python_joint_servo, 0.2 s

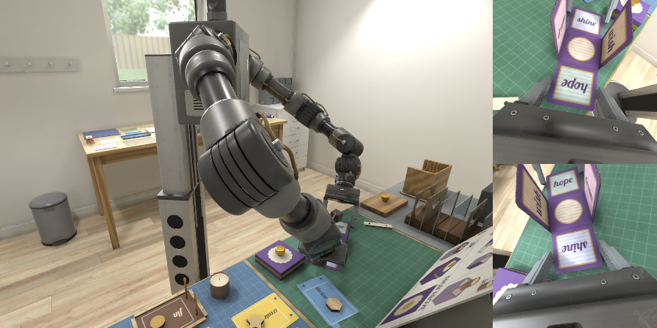R joints 43 63 -96 101 -13 3 -139, 390 -287 16, 24 63 -74, 94 -35 0, 86. L joints 54 2 -87 54 -50 12 -158, 462 -98 16, -24 -65 -72, -94 34 0, 86. Torso joints 876. Base. Camera 242 -913 524, -11 93 -35, 99 11 -1
right.servo_j([0.750, 1.098, -1.680, 1.770, -0.234, 0.046, -2.421])
right.gripper.move(0.086)
left.servo_j([0.947, 0.035, -1.520, 0.939, -0.880, 0.205, -2.752])
left.gripper.move(0.086)
torso.move(0.876)
base.move(0.000, 0.000, 0.000)

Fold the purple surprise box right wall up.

right.servo_j([0.783, 1.099, -1.679, 1.812, -0.291, -0.023, -2.391])
right.gripper.move(0.082)
left.servo_j([0.963, 0.038, -1.519, 0.994, -0.901, 0.136, -2.707])
left.gripper.move(0.082)
